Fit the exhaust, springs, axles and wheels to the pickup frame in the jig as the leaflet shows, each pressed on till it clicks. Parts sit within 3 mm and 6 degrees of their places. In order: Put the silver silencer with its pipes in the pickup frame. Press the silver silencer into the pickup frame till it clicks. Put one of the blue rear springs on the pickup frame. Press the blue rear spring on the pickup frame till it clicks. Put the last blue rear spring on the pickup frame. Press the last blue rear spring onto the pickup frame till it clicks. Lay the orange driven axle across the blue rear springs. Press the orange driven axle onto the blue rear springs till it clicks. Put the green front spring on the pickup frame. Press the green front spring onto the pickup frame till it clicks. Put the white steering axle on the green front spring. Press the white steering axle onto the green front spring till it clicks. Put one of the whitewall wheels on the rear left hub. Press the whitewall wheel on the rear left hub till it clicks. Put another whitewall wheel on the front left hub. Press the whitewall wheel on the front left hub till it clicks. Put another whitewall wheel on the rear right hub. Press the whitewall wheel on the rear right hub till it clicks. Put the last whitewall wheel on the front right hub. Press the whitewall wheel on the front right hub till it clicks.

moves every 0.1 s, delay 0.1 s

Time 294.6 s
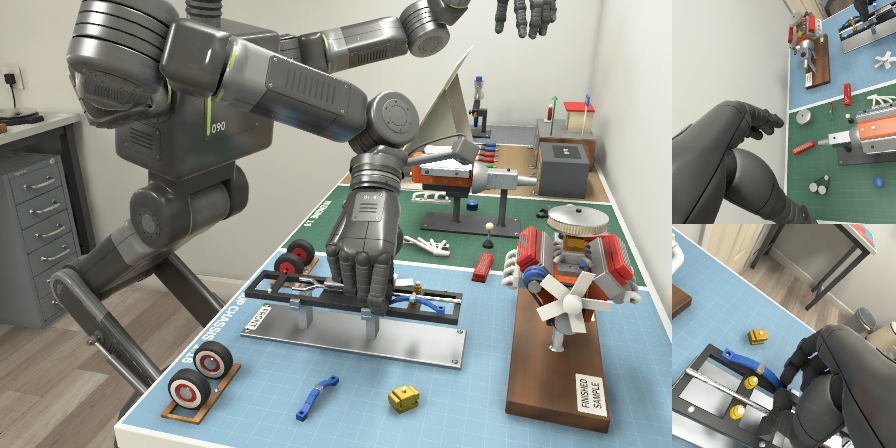C522 R513585395504600494473496404000t518535606i519555608m506545563r490543556l478542551e445509406 L577516516500600500487500599096t515512623i521394624m504394625r487393622l472396602e547519589

hold
Rt499502499i500497498
Rt501500500i500499500
Rt500499500i500501500
Rt500498500i500502500
Rt500497500i500503499
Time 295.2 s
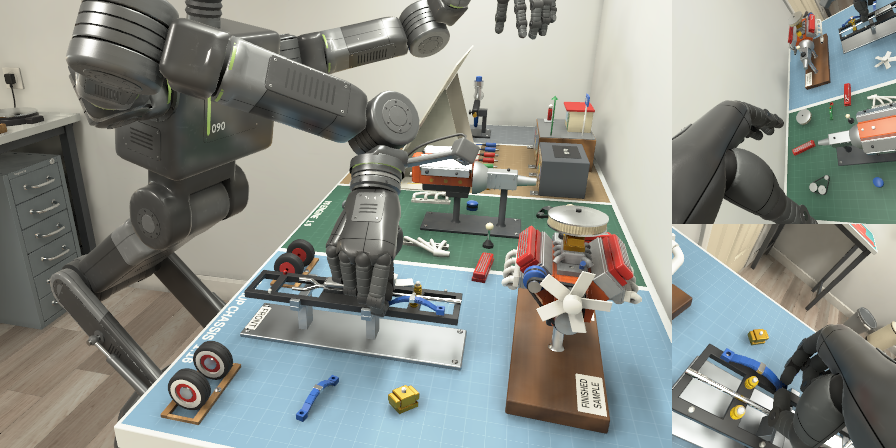C522 R513585395504600495473496404001t518534606i519555608m506545563r490543556l478542551e445509406 L577516516500600500487500599096t515512623i521394624m504394625r487393622l472396602e547519589

Rt500496501i500503500
Rt500495501i500503500
Rt500494501
R499499501t500492502i499505500m500499503r500499502l500499502
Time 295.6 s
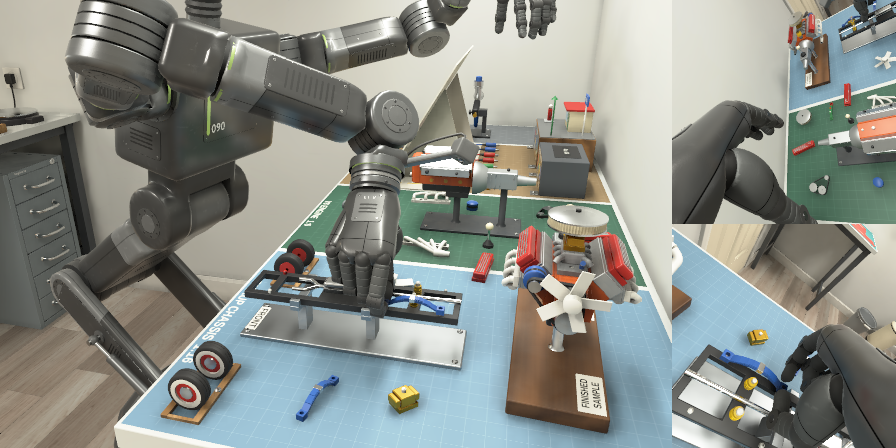C522 R512584395504600495473496404005t518533605i519559608m506545563r490543556l478542551e445509406 L577516516500600500487500599096t515512623i521394624m504394625r487393622l472396602e547519589

R499494502t500492502m500499506r501497504l500499503
R501489502t500493502r500498506l500499504
R505485502t499498501m500500506r500499504l501498505
R514485504501500501500t500504500m500500506l501498504
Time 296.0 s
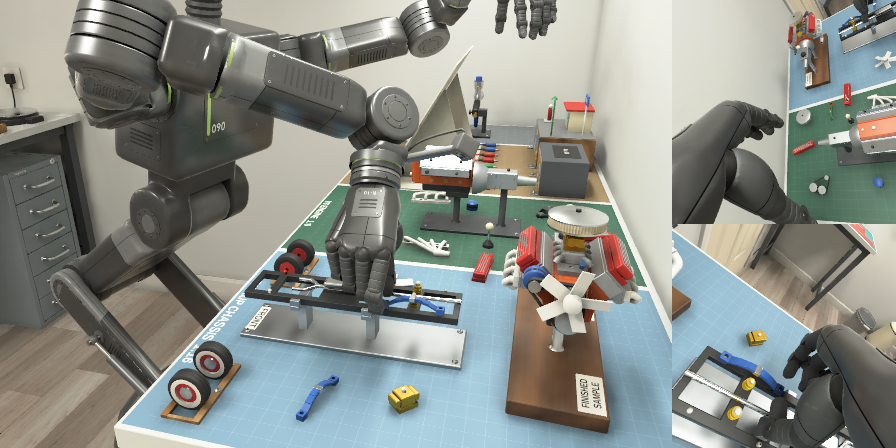C522 R513582395503600495473496404014t518524607i518564608m506544568r490540561l478541554e445507407 L577516516500600500487500599096t515512623i521394624m504394625r487393622l472396602e547519589

R525490507505501502500t500505499r500500502l501499502
R525498507506502502500t500504499r500500502l500500502
R513504504r500500502
R502508500t500501500r500500502l500500502
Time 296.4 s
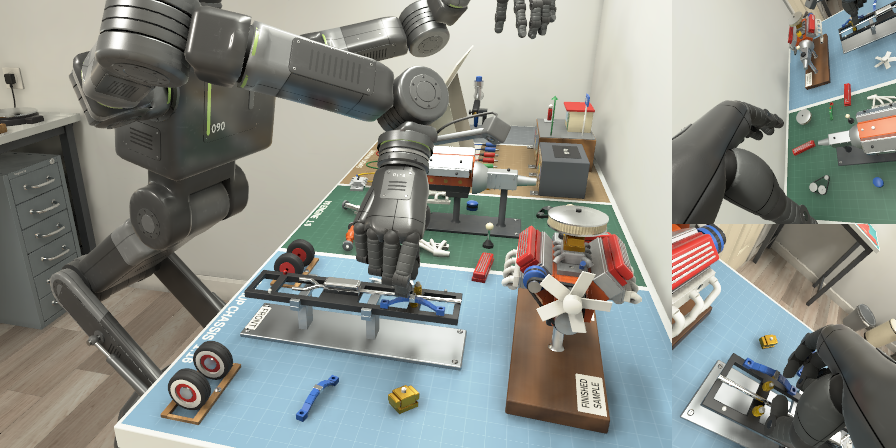C522 R522579398501600500472501404010t518529606i518564608m506544574r490540563l478539558e453509411 L577516516500600500487500599096t515512623i521394624m504394625r487393622l472396602e547519589

R498511499500500500500r500500502
R498513500
R498516501i499502502
R498517500
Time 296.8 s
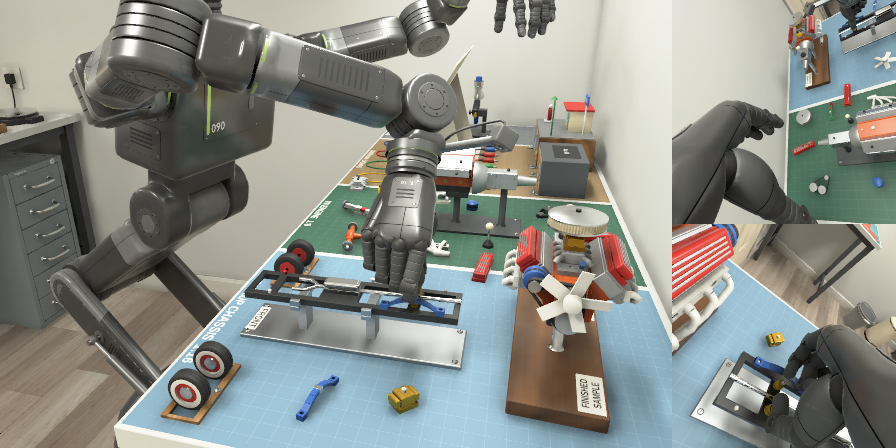C522 R522581397502600499471500404008t518530605i518563605m506544574r490540566l478539559e454510411 L576515517500600500487500599096t515512623i521394624m504394625r487393622l472396602e547519589

R498517500t500499502i499502504
R498511500
R498502500i499502505
R498491500t500498503i499503506
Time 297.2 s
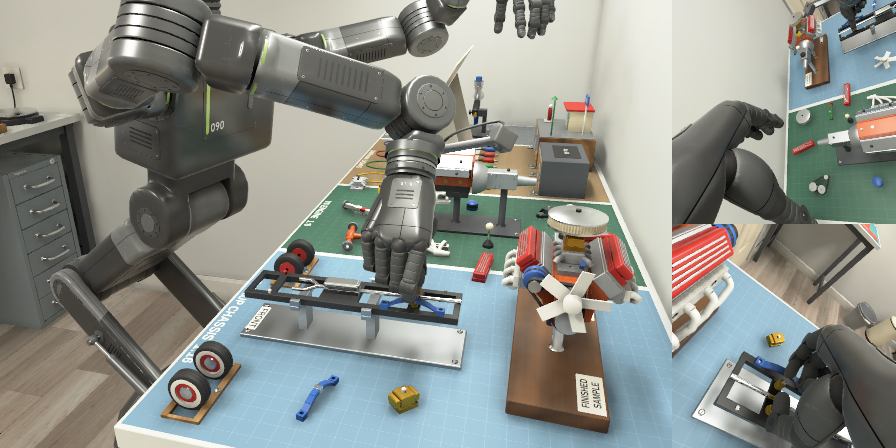C522 R522581397502600499471500404008t518531605i518563605m507544574r490540566l478539559e454510411 L577516517500600500487500599096t515512623i521394624m504394625r487393622l472396602e548519589

R498480501
R497477501t500499500i499502502
R497485501t500500499i500499498
hold
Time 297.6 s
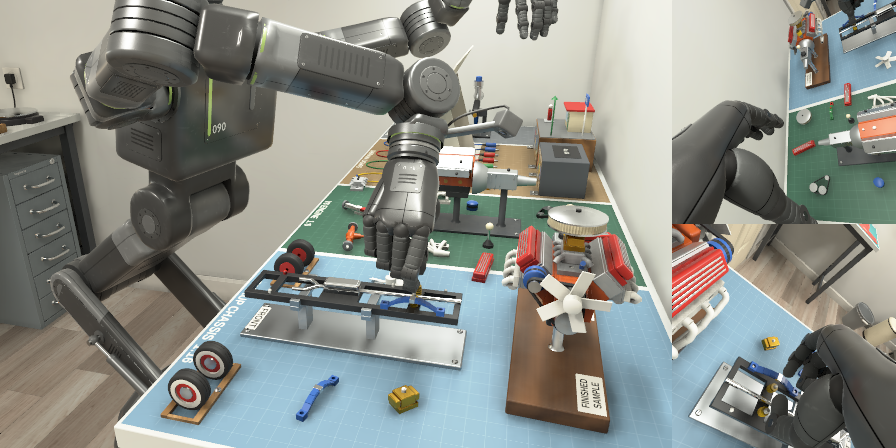C522 R522576397501600500472501404011t517529608i517566611m507544574r490540566l478539559e453507411 L577516516500600500487500599096t515512623i521394624m504394625r487393622l472396602e547519589

Ri501499497
Ri500499499
hold
R498497500499499500500
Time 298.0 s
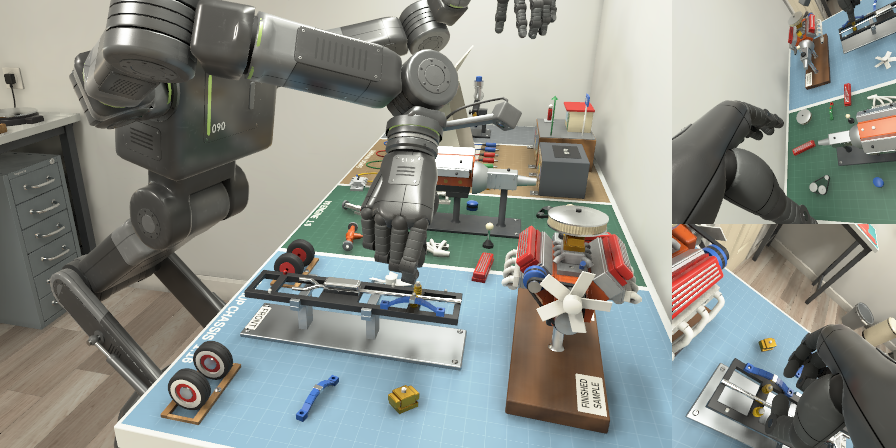C522 R522575397501600501472501404010t518529607i518564608m507544574r490540566l478539559e452507411 L577516516500600500487500599096t515512623i521394624m504394625r487393622l472396602e547519589

R493490496499494500500
R487483489499488500500
R477486478499478500500
R470496471498470500500
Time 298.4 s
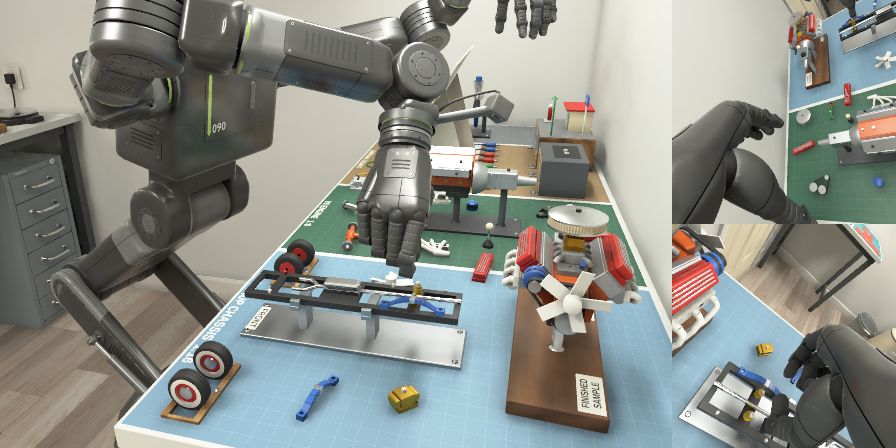C522 R519570394500600499484499401010t518529607i518564608m507544574r490540566l478539559e443504407 L577516516500600500487500599096t515512623i521394624m504394625r487393622l472396602e547519589

R467506470497466500500
R469511472497466500500e438522479
R472513474497466500500e438529483
R473516475497466499500
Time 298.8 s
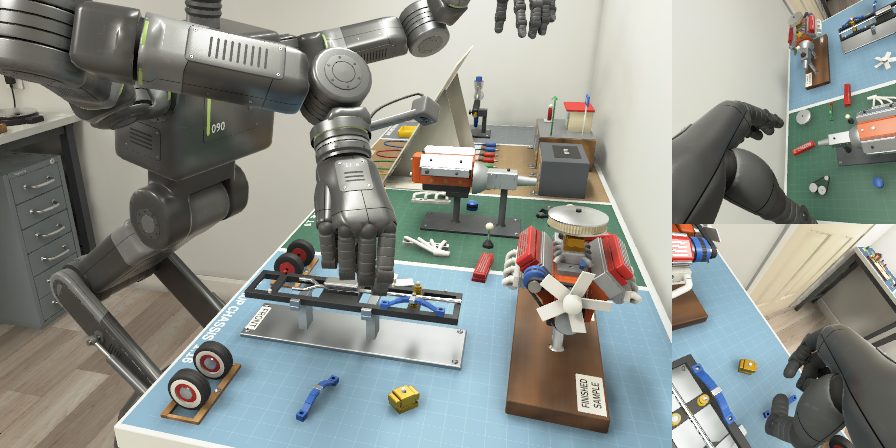C522 R506573382501600496530496405010t518529607i518564608m507544574r490540566l478539559e417512398 L577516516500600500487500599096t515512623i521394624m504394625r487393622l472396602e548519589

R474518476498465498500e442532494
R473522477498466499500e449531499
R475525478498469499500
R480527482498474498500
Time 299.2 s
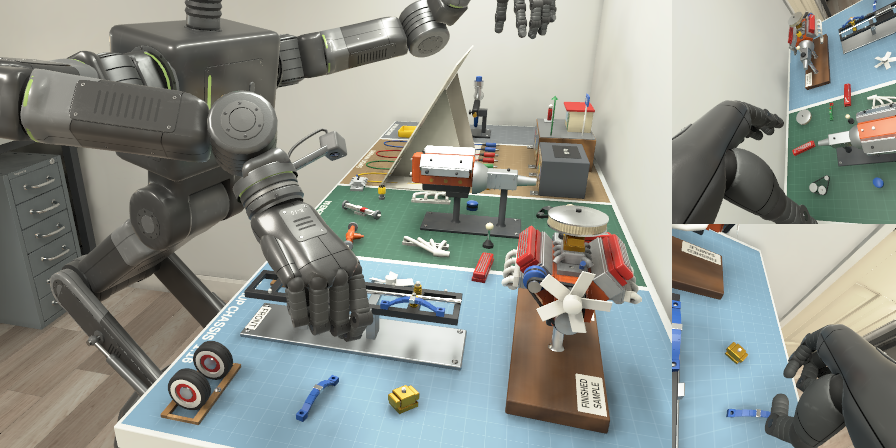C522 R496582372505600494572492431010t518529607i518564608m507544574r490540566l478539559e396523397 L577516516500600500487500599096t515512623i521394624m504394625r487393622l472396602e548519589

R486525487499481498500
R492519493499488499500
R497509498499494500500
hold
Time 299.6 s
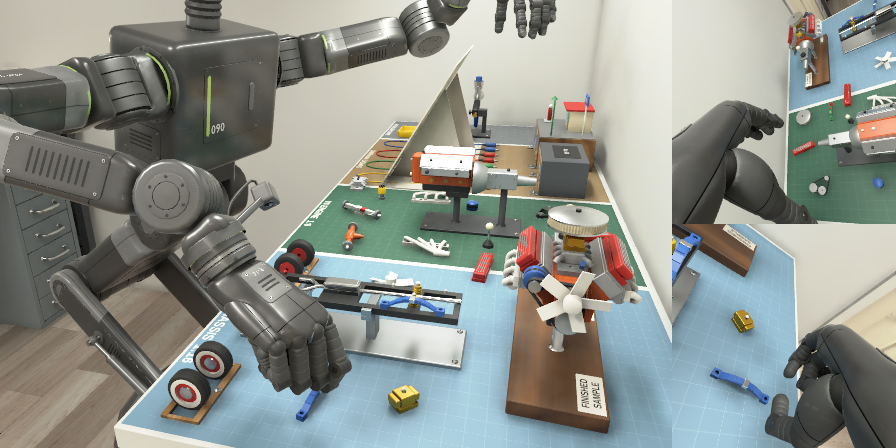C522 R491591367508599494586490450010t518529607i518564608m507544574r490540566l478539559e391527397 L577515516500600500487500599096t515512623i521394624m504394625r487393622l472396602e548519589

R500499501
hold
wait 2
R500499502
R501498503
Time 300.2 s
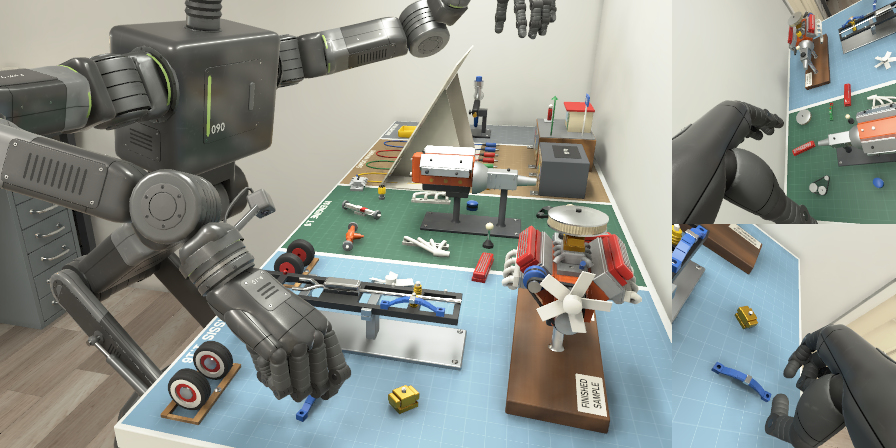C522 R491592366508599494586490451010t518529607i518564608m507544574r490540566l478539559e391527397 L577516516500600500487500599096t515512623i521394624m504394625r487393622l472396602e548519589

hold
hold
hold
R499507500
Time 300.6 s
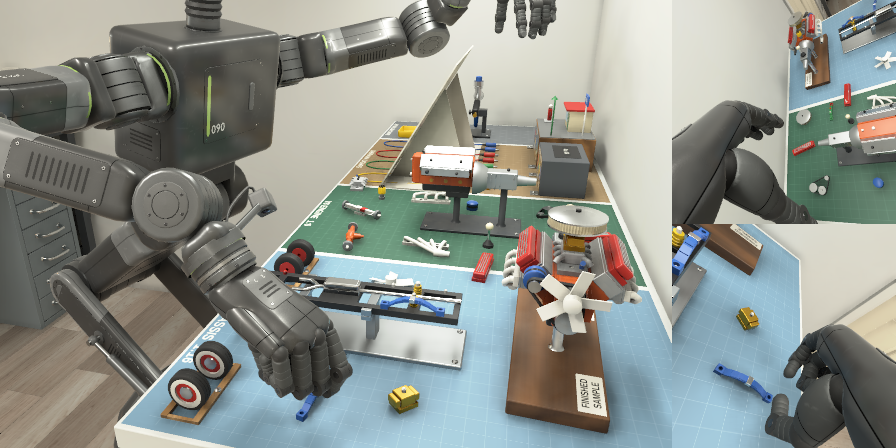C522 R491592367508600494586490451010t518529607i518564608m507544574r490540566l478539559e391527397 L577516516500600500487500599096t515512623i521394624m504394625r487393622l472396602e548519589

R498515499500501499500
R498518499
R499514500
R500510501
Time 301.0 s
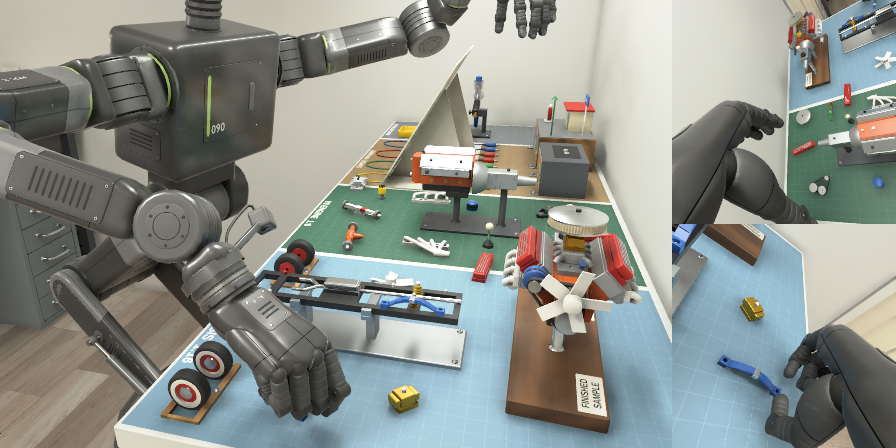C522 R491598366509599494586489450010t518529607i518564608m507544574r490540566l478539559e392529397 L577516516500600500487500599096t515512623i521394624m504394625r487393622l472396602e548519589

R500506501t500503500i501497500
R500503501t500505500i501495500
R499501501i501495500
Ri500495500
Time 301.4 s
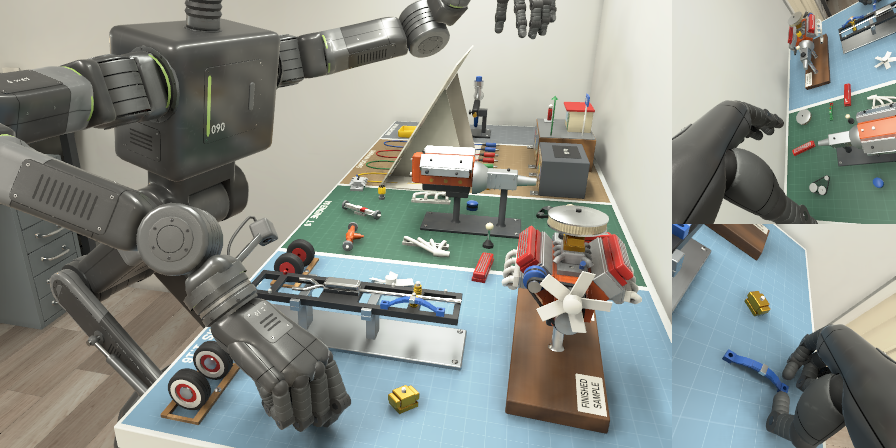C522 R491600366509599494586489450004t517533606i518560608m507544574r490540566l478539559e393529397 L577515516500600500487500599096t515512623i521394624m504394625r487393622l472396602e548519589

Ri500495500
Rt500501500i500495500
Rt500502500i501494499
Rt500499500i500498499
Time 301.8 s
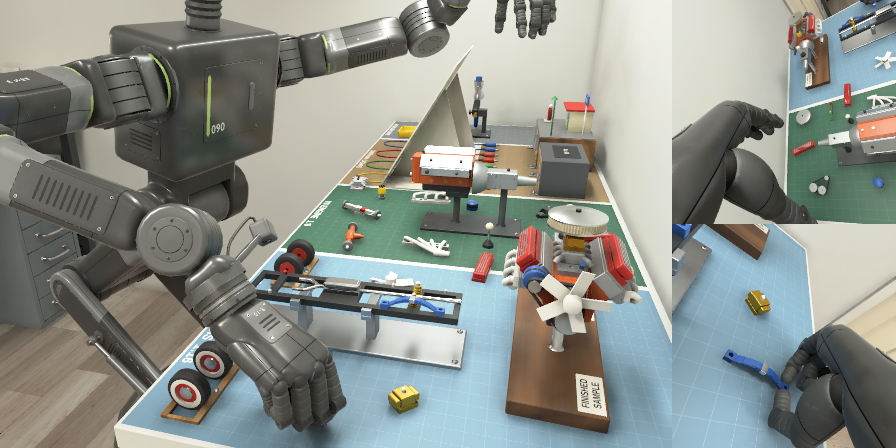C522 R491600367509599494586489450000t517535606i519555609m507544574r490540566l478539559e393529397 L577516516500600500487500599096t515512623i521394624m504394625r487393622l472396602e548519589

R499497500t501502498i501497497m500500499r500500499l501500499
R499492500t501505497i501495496m500500497r500500497l501500497
R500485501
R501478502500501500500t500506498i501494498m500500497r500500497
